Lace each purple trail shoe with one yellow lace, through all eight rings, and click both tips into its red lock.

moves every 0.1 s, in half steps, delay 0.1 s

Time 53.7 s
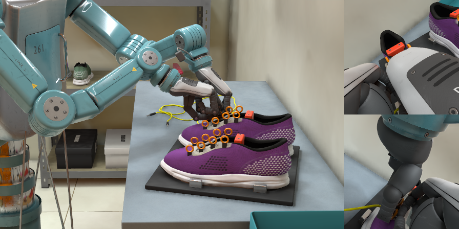C518 R529615604532595504593469478000t518538606i520551608m506544565e437597562 L530616610477595479404482522000t518465607i519447608m507455563e477588683

Rm500501498 Lt500504500i500495500m500500501
Lt500506500i499492500m500501505
Lt500503500m500501506
Lt500499500i499497500m499500506
Lm499500506
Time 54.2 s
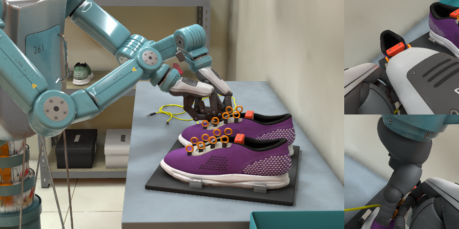C518 R529615604532595504593469478000t518538606i520551608m506545563e437597562 L530616610477595479404482522009t518471607i518438608m507456568e477588683

Lm500501505
Lm500500502
R500498498498500500500 L500498500498500500500m500500502
R499498496496500501500 L500494502496500501500
R498496492491500504500 L501488504488502501500
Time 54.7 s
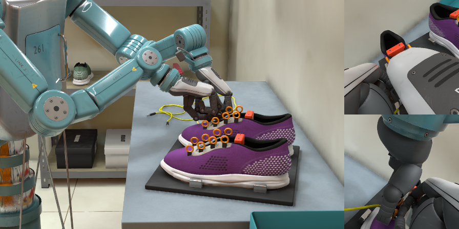C518 R529615604532595503593469479000t518538606i520551608m506545563e437597562 L530616610477595479404482523006t518468606i518438608m506456573e477588683

R499494488483500508500 L501480504479502499500e497506530
R499490486478500510500 L500474506475502500500e497506536
R499490486475500508500 L501472506473502500500
R497488486475500506500 L500478498474502502500
R497488486474500504500 L500484490476502504500
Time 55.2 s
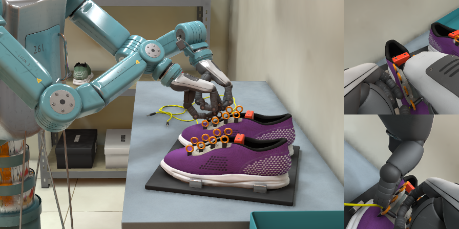C518 R528613599525595485595472484000t518538606i520551608m506545563e441593562 L531610610476588459405487528006t518468606i518438608m506456574e476591690

R497486486478498501500 L498490484479500505500
R496486484482498502500 L497496480481500507500e495506503
R496488484489498499500 L495498479483500504500e497504503
R495488487494498493500 L497498480484498500500
R496490491500494484500 L496500483490496492500
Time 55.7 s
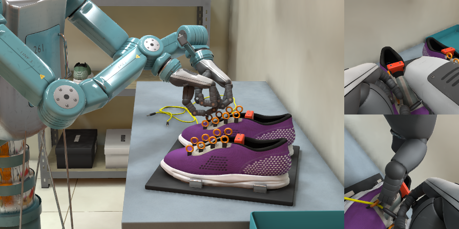C518 R528610595526593472595470489000t518538606i520551608m506545563e442592561 L530608605473580446405488530006t518468606i518438608m506456574e475592690

R496492493504490474500 L494504485496492483500
R497494495505488472500 L492504485500490475500
R495494497504490474500 L490506486500490473500
R498496499502494483500 L493506487501492479500
L496510491501496487500
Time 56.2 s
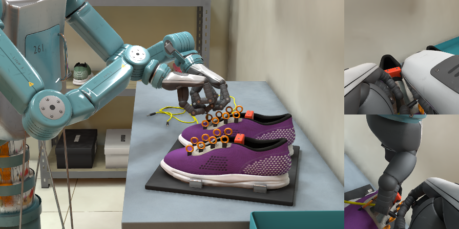C518 R527607594546586477587452496000t518538606i520551608m506545563e436596554 L529609601491581442403506523006t518468606i518438608m506456574e469597690

R502500500501500498500 L498510492
L499506496500500498500e503496505
L500504498e506494509
hold
hold
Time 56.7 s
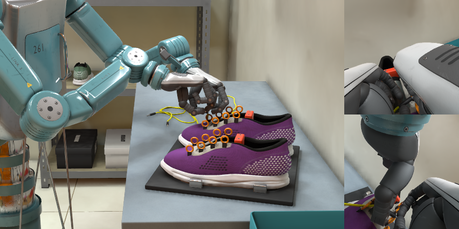C518 R528607594548585478586450496000t518538606i520551608m506545563e434596553 L528610600495582442403510522006t518468606i518438608m506456574e468598691

hold
L501498498t500499500i500502500
L501498496t500495500i500506500
hold
Li501506500
Lt500503500i501506500
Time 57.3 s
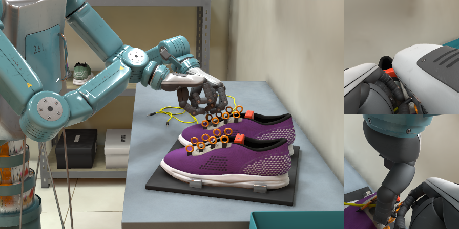C518 R528607594548585478586450496000t518538606i520551608m506545563e434596553 L528610599495582442403509522000t518465607i518443608m506456574e468598690

Lt500503499i500503499
Lt500500499i500501498
Lt501495498i501503497m500500497
Lt501492497i501506497
Lm500500497
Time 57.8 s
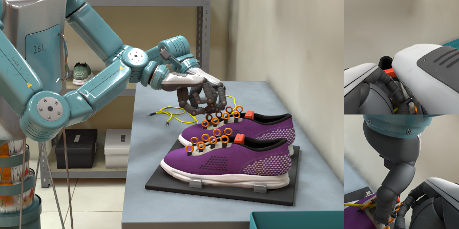C518 R528607594548585478586450496000t518538606i520551608m506545563e434596553 L528610599495581442403509522000t518465606i519447607m506456572e468598690

Lt501493497i501506497m500500497
Lm500500497
Li501507496m500500497
Lm500500497
Lm500500497
Rt501505497i500495496 Lt501490496i502509495m500500497
Rt501500500i500499500 Lt501490495i502509494m500500497
